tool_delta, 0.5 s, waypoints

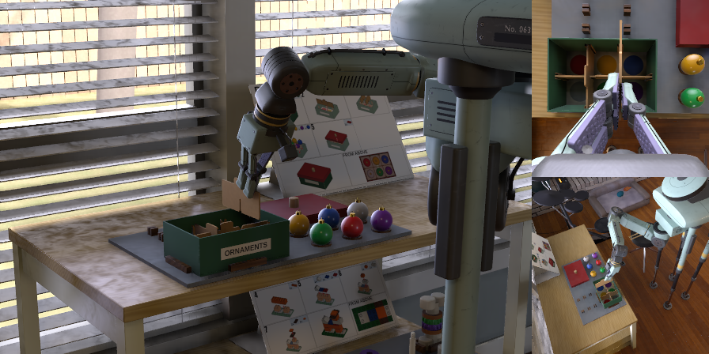R -31 404 1597, -26 89 37, 82 0 58, 2. Base. Camera 558, 0 24 97, 100 0 0

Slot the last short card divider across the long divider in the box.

R487500527501500501498
